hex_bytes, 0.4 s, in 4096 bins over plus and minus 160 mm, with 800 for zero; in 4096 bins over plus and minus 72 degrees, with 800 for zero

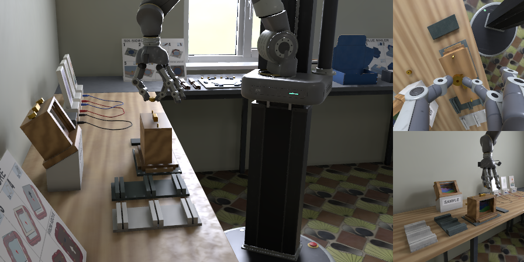R -146 363 1613, 2 100 0, 97 -2 -24, 19, tips 0 -25 176, 30 99 175, 0 18 178, -30 99 175. Base. Camera 596, 0 29 96, 100 -2 0

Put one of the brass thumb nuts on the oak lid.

3EA9EC80E80A80A657F86800800800800800800800800800800800800800800800
